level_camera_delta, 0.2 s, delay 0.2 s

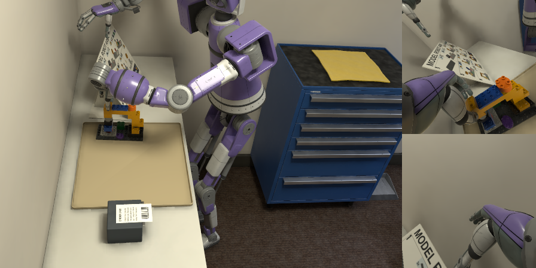R -356 784 1610, -35 92 -19, -82 -39 -42, 96, tips 15 -12 123, 21 106 124, 4 106 125, -13 107 122. L -265 978 1384, 0 100 0, 9 0 -100, 39, tips 15 -19 124, 24 -74 125, 6 -74 125, -10 -40 65. Base. Camera 1990, 7 62 78, 99 -11 0

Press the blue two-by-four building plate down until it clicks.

R500500500t500500500r500500500 L535486501500501500499t500500500i500500500m500500500r500500501 B500500500
